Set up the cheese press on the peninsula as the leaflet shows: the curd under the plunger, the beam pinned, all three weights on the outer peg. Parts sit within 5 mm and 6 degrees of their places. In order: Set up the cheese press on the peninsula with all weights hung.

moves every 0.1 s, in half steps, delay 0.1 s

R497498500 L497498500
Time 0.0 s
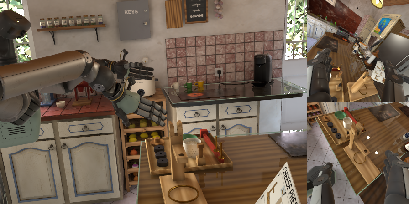C515 R486583501548574548585476453126t500425645i523574647m500574647r477574647e404530408 L487555603594506466472456415126t500576645i523426647m500426647r477426647e370583678

R497504500 L497504500
R497518500e504520501 L497518500e500520500
R496534499e503538500 L496534502e500538500
R496544499e503546500 L497544500e500546500
R497542500e503542500 L497542500e500544500
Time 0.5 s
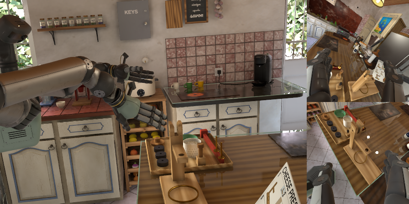C515 R486590501548574548585476453126t500425645i523574647m500574647r477574647e404536408 L487562603594507466472456415126t500576645i523426647m500426647r477426647e369590677

R497532500e502540501 L497532500e503538500
R497516500e502524501 L497516500e503522500
Re504508501
hold
R496498499
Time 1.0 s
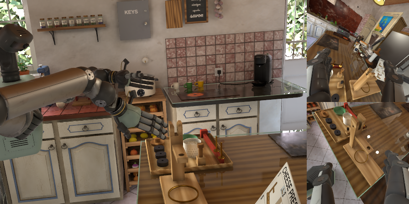C515 R486595501548574548585476453126t500425645i523574647m500574647r477574647e404542408 L487567603594507466472456415126t500576645i523426647m500426647r477426647e370595678

hold
hold
L496498502 B501504495
B504513484
B508525470
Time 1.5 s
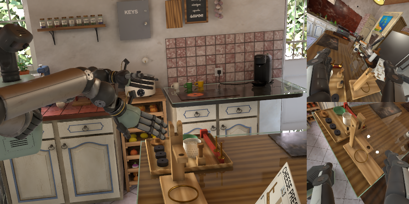C515 R485595499549574547584476451126t500425645i523574647m500574647r477574647e401542409 L488567602593507464470456415126t500576645i523426647m500426647r477426647e373595680

L497500510 B512536457
B516545446
B519551438
B522557430
B523559428
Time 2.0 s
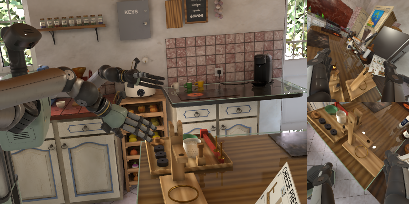C515 R475595499557574535571476434126t500425645i523574647m500574647r477574647e373542428 L499567599583506445453456424126t500576645i523426647m500426647r477426647e403595698

B522557429
B521555431
B519551437
B516545445
B512535457
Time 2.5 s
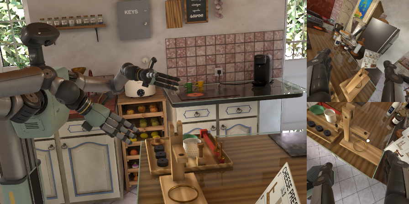C515 R463595500564574520553476419126t500425645i523574647m500574647r477574647e347542456 L512567591567506426436455438126t500576645i523426647m500426647r477426647e443595710

B508524470
B504513484
hold
hold
hold
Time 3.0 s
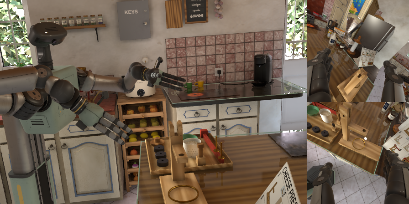C515 R460595500566574516548476416126t500425645i523574647m500574647r477574647e341541464 L514567588563507422432456441126t500576645i523426647m500426647r477426647e452595712

hold
hold
R501506524512500504500 L518492519500496500500
R502516542529500508500t500504502i500498501m500498501r500498501 L534482530500492500500
R504528562544500512500t500501500i500499500m500499500r500499500 L553472543500490500500
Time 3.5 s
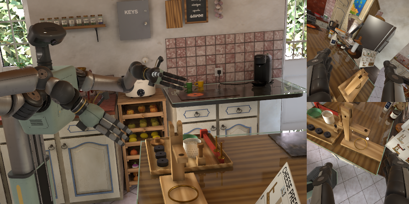C515 R461597505563574524549486414126t500425645i523573647m500573647r477573647e344544462 L518565591565507424434456439126t500576645i523426647m500426647r477426647e452594713

R506536582556498517500t500504500i500496500m500496500r500496500 L568466555500486500500
R509538590562498519500t500503499 L572464564500484500500
R513538593562500519500t500503499i500496499m500496499r500496499 L568464565500486500500
R512536597562500522500t500503499i500496499m500496499r500496499 L553472556500488500500
R513534598561498523500t500503500i500496500m500496500r500496500 L536480542498490499500
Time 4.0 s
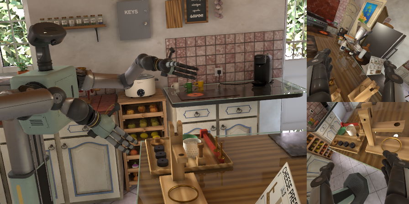C515 R464607530550559563546543422119t500430645i523567647m500567647r477567647e356561456 L536557607574507433442456432126t500576645i523426647m500426647r477426647e452588715

R519528595554498526500t500503500i500495500m500495500r500495500 L516488521
R521524592548498526500t500503500i500495500m500495500r500495500
R525520587540500527500t500503500i500495500m500495500r500495500 L499498502
R527520584534500528500t500504500i500495500m500495500r500495500 L496498502
R530522584527500527500i500495500m500495500r500495500
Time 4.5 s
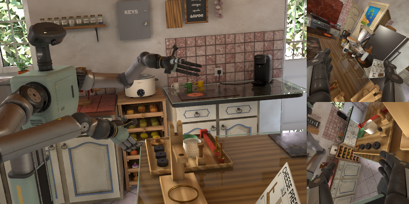C515 R471614555537538585530582451107t500435645i523560647m500560647r477560647e376592457 L539556609575506434443455431126t500576645i523426647m500426647r477426647e451588715

R533524580523500526500t500504500i500495500m500495500r500495500
R535524580519502528500t500507500i500495500m500495500r500495500
R537526579514502527500t500505499i500495500m500495500r500495500
R538528577508504525500t500507499i500495500m500495500r500495500
R541530577504504527500t500504499i500495500m500495500r500495500
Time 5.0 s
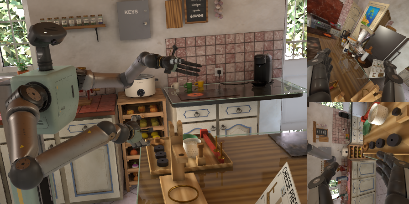C515 R481622577529532590507593465092t500442645i523553646m500553646r477553646e398611470 L539556609575506435443455431126t500576645i523426647m500426647r477426647e451588715

R540530574501504527500t500506500i500495500m500495500r500495500
R540530574498506524500t500504500i500495500m500495500r500495500
R540532571495508522500i500495500m500495500r500495500
R539532570492508519500t500505500i500495500m500495500r500495500
R539530570491508518500t500507500i500495500m500495500r500495500
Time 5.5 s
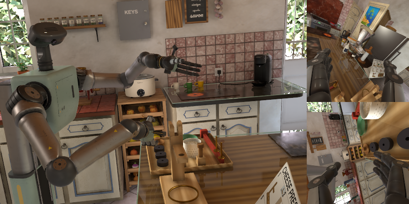C515 R493631598525540588483592463080t500448645i523545646m500545646r477545646e418618487 L539556610575506435443455431126t500576645i523426647m500426647r477426647e451588715

R540530568488510518500t500506500i500495500m500495500r500495500
R538530564486510517500t500507500i500495500m500495500r500495500
R537528566485510516500t500504500i500495500m500495500r500495500
R533528560483510515500t500507500i500495500m500495500r500495500
R533526558480512512500i500495500m500495500r500495500
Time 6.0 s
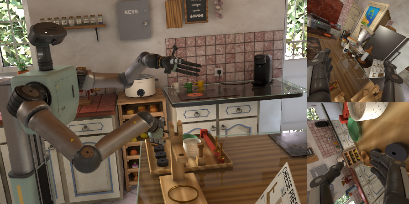C515 R504640616525555580466582454065t500456645i523538646m500538646r477538646e435615506 L539556610575506435443455431126t500576645i523426647m500426647r477426647e451588715

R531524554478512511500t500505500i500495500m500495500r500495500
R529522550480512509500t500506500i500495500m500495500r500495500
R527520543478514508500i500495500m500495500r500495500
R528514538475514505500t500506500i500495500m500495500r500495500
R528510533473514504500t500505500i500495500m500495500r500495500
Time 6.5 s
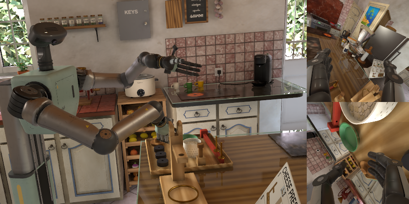C515 R513647629528572563453568443050t500463645i523532647m500532647r477531647e447606526 L539556610575506435443455431126t500576645i523426647m500426647r477426647e451588715

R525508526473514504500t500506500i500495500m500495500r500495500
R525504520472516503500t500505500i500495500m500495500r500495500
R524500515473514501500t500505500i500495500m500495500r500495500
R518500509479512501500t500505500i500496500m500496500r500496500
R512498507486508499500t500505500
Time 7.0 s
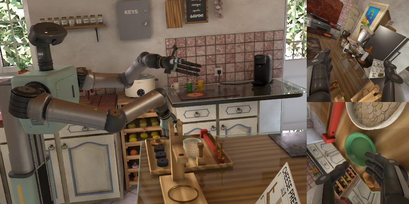C515 R520649634532585541444552436037t500470645i523524647m500524647r477524647e453593545 L539556610575506434443455431126t500576645i523426647m500426647r477426647e451588715

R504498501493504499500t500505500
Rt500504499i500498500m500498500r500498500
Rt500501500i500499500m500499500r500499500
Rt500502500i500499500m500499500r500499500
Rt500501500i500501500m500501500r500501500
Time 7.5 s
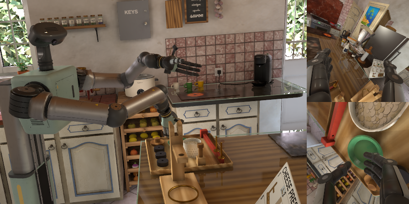C515 R521649634533587538442550435030t500475645i523522646m500522646r477522646e453591548 L539556610575506434443455431126t500576645i523426647m500426647r477426647e451588715

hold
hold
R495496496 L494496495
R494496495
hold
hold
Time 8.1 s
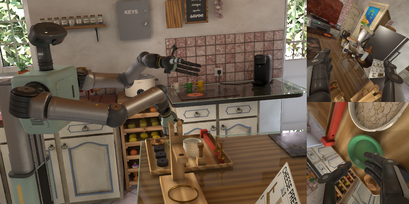C515 R521649634533587538442550435030t500475645i523523647m500523647r477523647e453592548 L538556609575506434443455431126t500576645i523426647m500426647r477426647e452588715

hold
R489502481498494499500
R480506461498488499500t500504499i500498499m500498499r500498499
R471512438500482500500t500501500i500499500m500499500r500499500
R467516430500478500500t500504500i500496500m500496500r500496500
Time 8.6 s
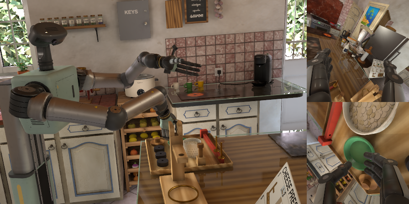C515 R517651627530587539448550430028t500477644i523522646m500522646r477522646e452594539 L538556610575506434443455431126t500576645i523426647m500426647r477426647e452588715

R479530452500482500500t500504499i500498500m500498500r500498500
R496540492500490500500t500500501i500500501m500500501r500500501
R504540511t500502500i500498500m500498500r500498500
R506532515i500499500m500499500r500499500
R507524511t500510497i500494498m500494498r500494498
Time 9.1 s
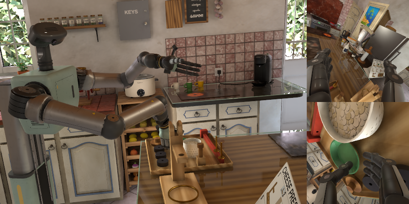C515 R516660623526587542455549426023t500479645i523520647m500520647r477520647e451599535 L539556610575506434443455431126t500576645i523426647m500426647r477426647e451588715

R502516507t500502500i500497500m500497500r500497500
R500506503t500502500
R498502499t500509497i500495499m500495499r500495499
Rt500499501i500499500m500499500r500499500
Rt500503500i500498500m500498500r500498500
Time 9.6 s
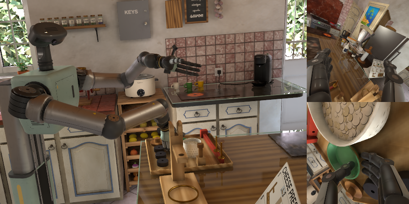C515 R517663624527587542455549426010t500487643i523515646m500515646r477515646e451599537 L538555609575506434443455431126t500576645i523426647m500426647r477426647e452588715

Rt500496502i500501501m500501501r500501501
Rt500501502i500497501m500497501r500497501
Rt500502501i500496500m500496500r500496500
Rt500504501i500495500m500495500r500495500
Rt500505500i500495500m500495500r500495500
Rt500505500i500495500m500495500r500495500
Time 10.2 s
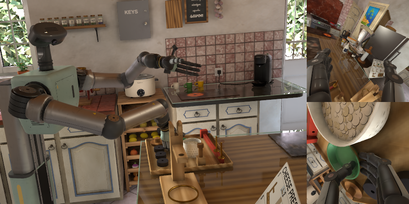C515 R517663624527587542455549426005t500488645i523511647m500511647r477511647e451600537 L538556609575506434443455431126t500576645i523426647m500426647r477426647e451588715

Rt500505500i500495500m500498500r500495500
Rt500505500i500495500m500500499r500495500
Rt500508496i500496498m500495498r500496498
R497494497t500515491i500493496m500489496r500493496
R497482497t500521486i500490494m500486494r500490494
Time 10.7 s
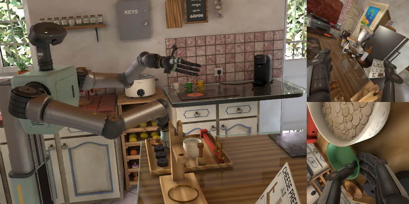C515 R517663624527587542455549426000t500493644i523506646m500509647r477506646e451599537 L538556610575506434443455431126t500576645i523426647m500426647r477426647e451588715

R497466497t500520488
R496446499t500520488i500490495m500485494r500490495
R497436500e507474503
R497444500e505480504
R496458499
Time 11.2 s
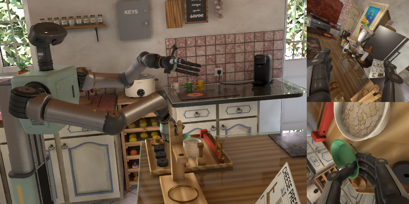C515 R517650625527587542455550426000t500494644i523505645m500509646r477505645e452594537 L538556609575506434443455431126t500576645i523426647m500426647r477426647e451588715

R497478497
hold
hold
hold
R479490485503504500500
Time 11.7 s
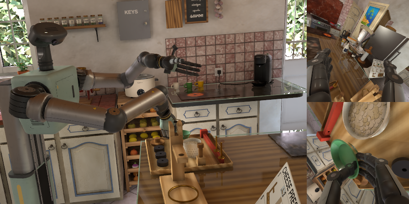C515 R517648624526587542455549426000t500494644i523505645m500509646r477505645e453593537 L539556609575506434443455431126t500576645i523426647m500426647r477426647e452588715

R460480470503508497500
R441470452503514497500e491498428
R427466441501516498500e491472413
R420468433501518498500e489454409
R421472429501520498500e485440411
